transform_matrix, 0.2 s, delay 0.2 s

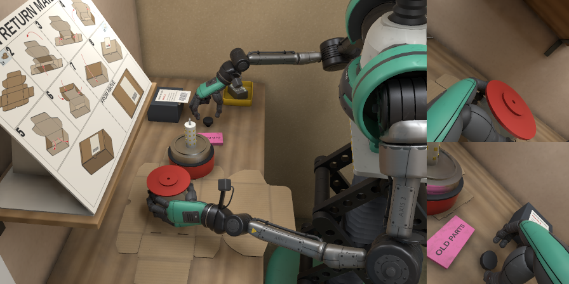R 504 -228 47, 0 1 -100, 96 29 0, 51, tips 15 14 125, 24 79 126, 6 79 125, -10 40 66, -21 39 60. L 508 180 84, 57 -79 -21, -81 -58 -1, 86, tips 15 4 125, 21 -97 126, 4 -97 125, -13 -95 122, -28 -95 107. Base. Camera 238 883 839, 17 -76 -62, -98 -22 0
right matrix: -0.287 0.958 0.001 0.504 0.958 0.287 0.008 -0.228 0.008 0.003 -1.000 0.047; gripper: 0.051; thumb: 0.015 0.014 0.125; index: 0.024 0.079 0.126; middle: 0.006 0.079 0.125; ring: -0.010 0.040 0.066; little: -0.021 0.039 0.060
left matrix: 0.114 -0.813 0.572 0.508 -0.178 -0.583 -0.793 0.180 0.978 -0.011 -0.211 0.084; gripper: 0.086; thumb: 0.015 0.004 0.125; index: 0.021 -0.097 0.126; middle: 0.004 -0.097 0.125; ring: -0.013 -0.095 0.122; little: -0.028 -0.095 0.107
base: 0.000 0.000 0.000

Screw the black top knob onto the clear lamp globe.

right matrix: -0.286 0.958 0.002 0.503 0.958 0.286 0.007 -0.228 0.006 0.004 -1.000 0.040; gripper: 0.042; thumb: 0.015 0.019 0.125; index: 0.024 0.074 0.126; middle: 0.006 0.074 0.125; little: -0.021 0.040 0.059
left matrix: 0.113 -0.813 0.572 0.507 -0.177 -0.583 -0.793 0.172 0.978 -0.011 -0.210 0.095; gripper: 0.071; thumb: 0.015 -0.013 0.126; index: 0.021 -0.091 0.127; middle: 0.004 -0.091 0.125; ring: -0.012 -0.092 0.122
